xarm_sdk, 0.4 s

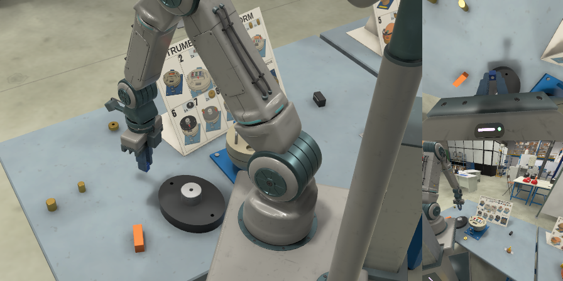R 407 -154 127, 0 0 -100, -25 -97 0, 15. Base. Camera 22 767 1079, 17 -73 -66, -97 -24 1
arm.set_servo_cartesian([407.4, -154.1, 127.3, 180.0, 0.0, -14.5])
arm.set_gripper_position(114)
base.move(0.0, 0.0, 0.0)

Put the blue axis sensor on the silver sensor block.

arm.set_servo_cartesian([319.6, -215.3, 169.7, 179.8, 0.3, 4.2])
arm.set_gripper_position(0)
base.move(-0.1, 0.0, 0.0)
